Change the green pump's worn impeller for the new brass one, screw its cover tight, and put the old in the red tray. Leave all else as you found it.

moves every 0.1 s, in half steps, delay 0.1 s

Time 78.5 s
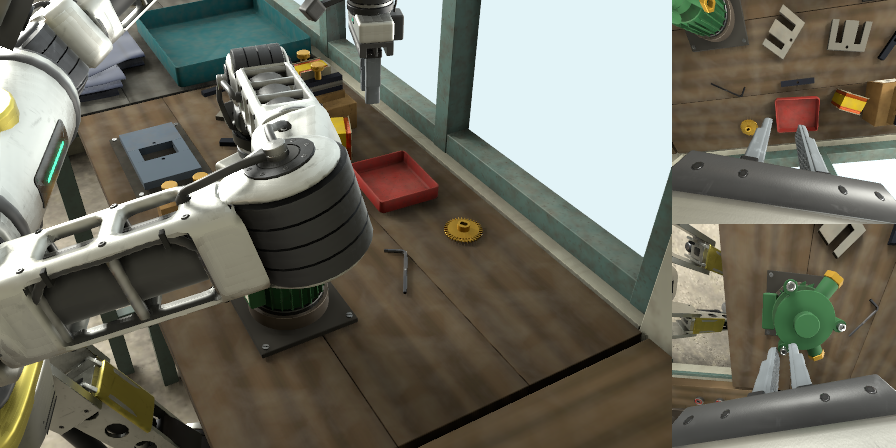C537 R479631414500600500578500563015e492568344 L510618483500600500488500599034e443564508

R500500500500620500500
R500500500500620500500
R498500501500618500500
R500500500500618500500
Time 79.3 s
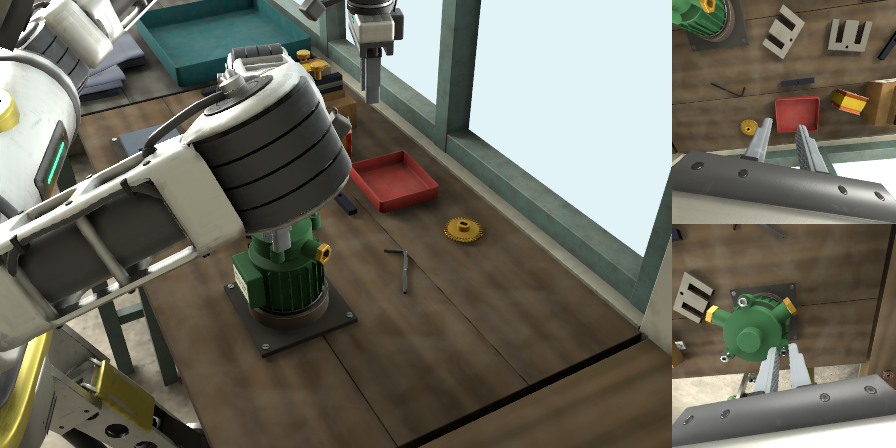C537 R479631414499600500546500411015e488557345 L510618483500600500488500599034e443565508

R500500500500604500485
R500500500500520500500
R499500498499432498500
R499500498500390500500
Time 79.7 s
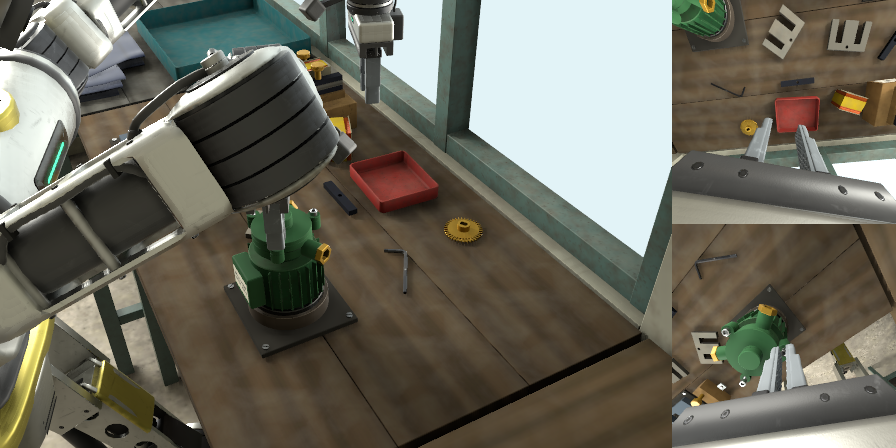C537 R479631414500600500508500400008e486553346 L510618483500600500488500599034e443565508

R499500498500380500500
R499500498500380500500e511524494
R500500497500380500500
R500500497500380500500
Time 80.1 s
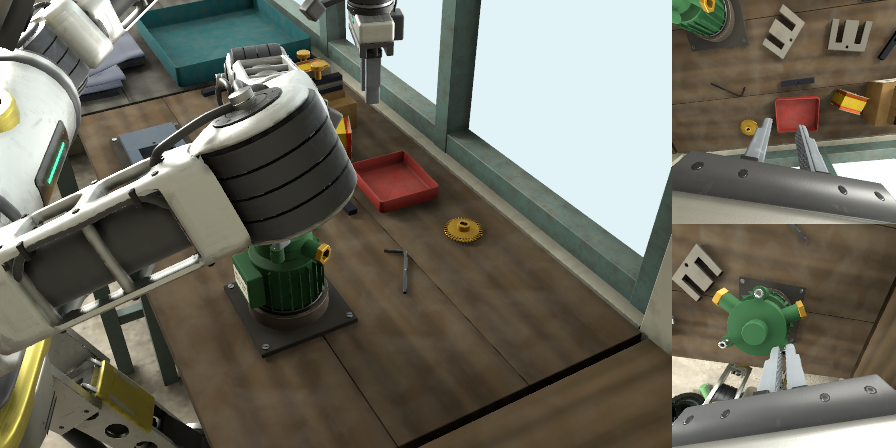C537 R479631415500600500582500442008e489559345 L510618483500600500488500599034e443565508

R500500497500380500500
R500500497499382498500
R500500497499382498500
R500500497498380501500
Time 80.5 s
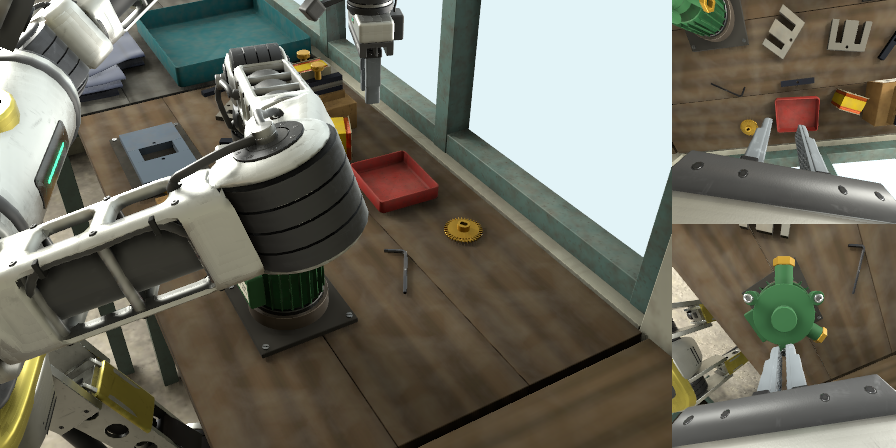C537 R478631415500600500596499527008e491565344 L510618483500600500488500599034e443565508

R500500497498380501500e504516499
R503500498500382500500
R503500498500382500500 L500500500
R503500498499382498500
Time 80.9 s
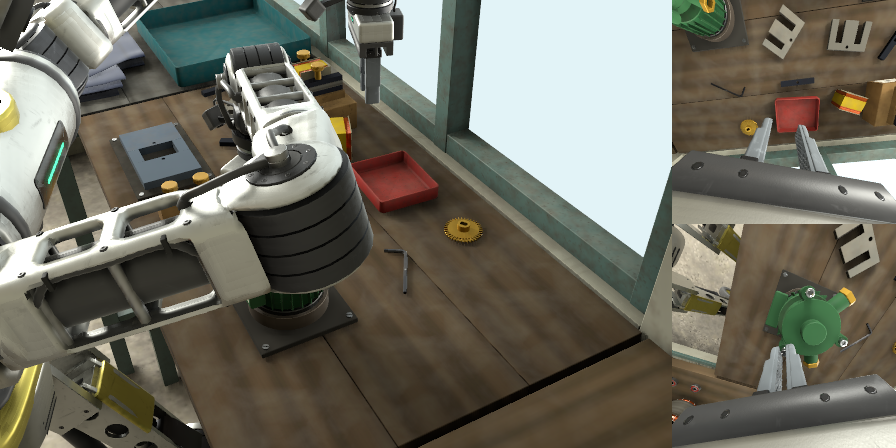C537 R478631414500600500540500592008e492569344 L510618483500600500488500599034e443565508

R503500498499382498500
R502500499500382500500
R502500499500382500500e503512498
R502500499500380500500
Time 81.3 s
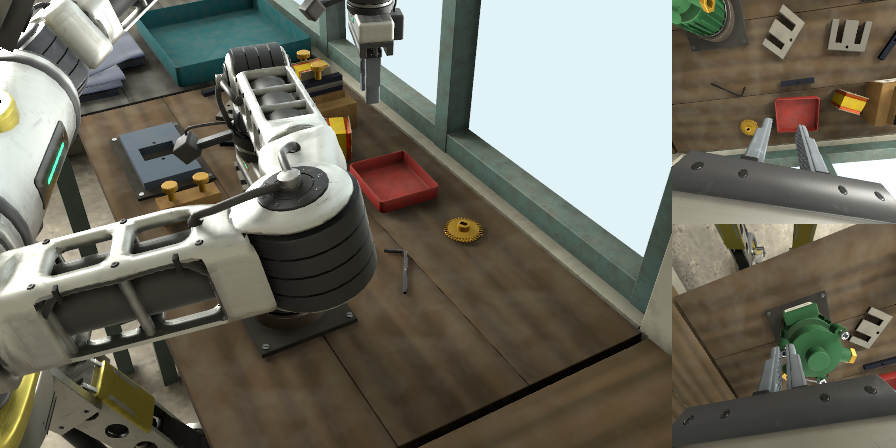C537 R478631414500600500454500589008e493574344 L510618483500600500488500599034e443565508

R503500500500380500500
R503500500500382500500
R503500500502390499500
R503500500502430499500
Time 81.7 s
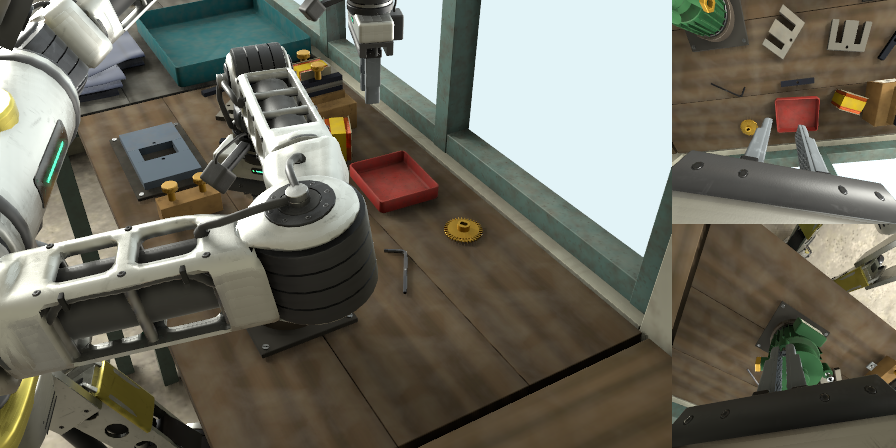C537 R478631414500600500402500521008e494576344 L510618483500600500488500599034e443565508

hold
hold
R500500500500500500500
hold
R500500500500510500510
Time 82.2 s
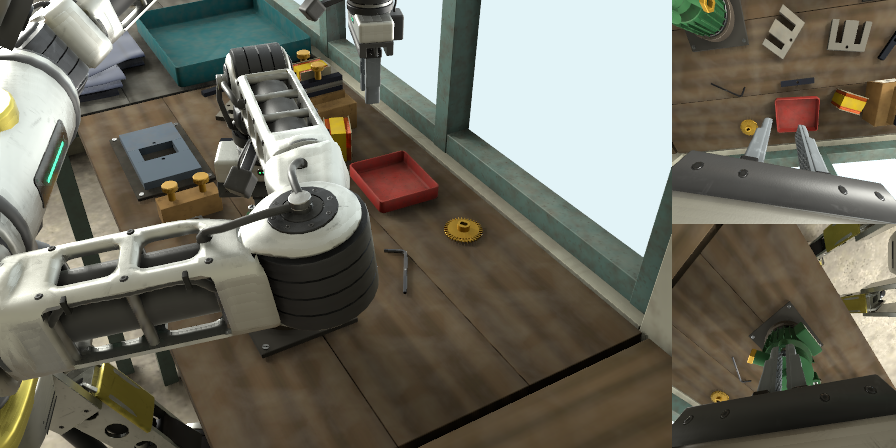C537 R479631414500600500400500500008e494578344 L510618483500600500488500599034e443565508

R500500500500550500507
R500500500500594500500e497482500
R500500500500614500500
R500500500500618500500
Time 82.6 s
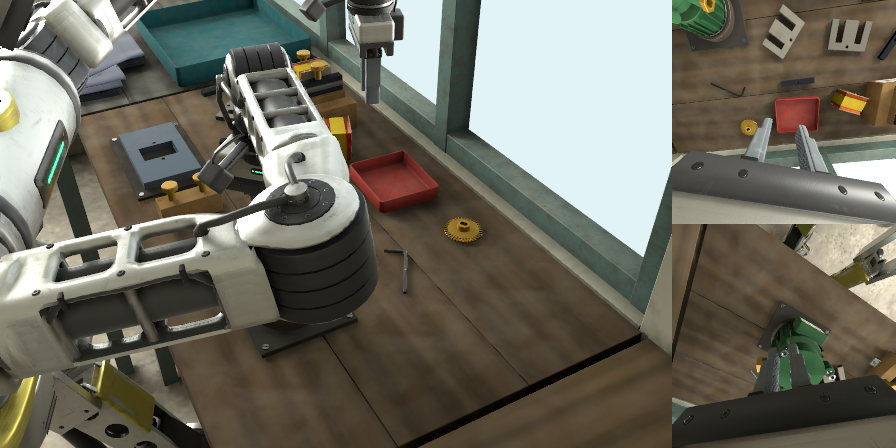C537 R479631414500600500411500545015e494576344 L510618483500600500488500599034e443565508

R500500500500618500500
R500500500500620500500
R500500500500620500500
R500500500500618500500
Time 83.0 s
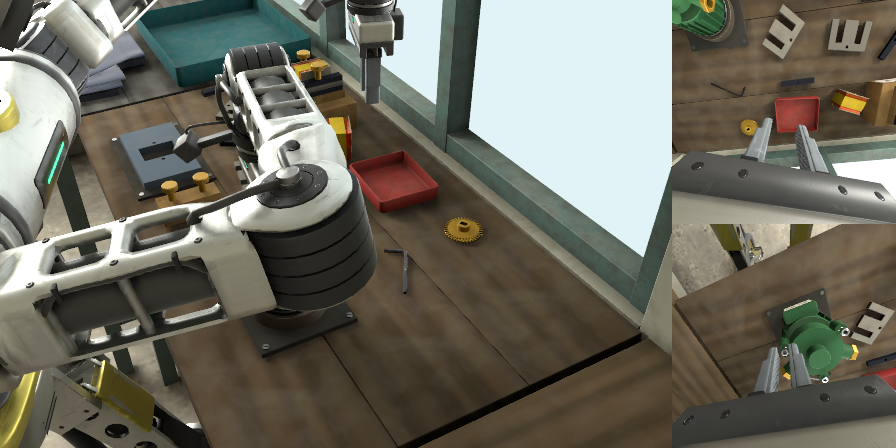C537 R479631414500600500479500598015e493573344 L510618483500600500488500599034e443565508

R500500500500618500500e496480501
R500500500500618500500
R500500500500620500500
R500500500500620500500
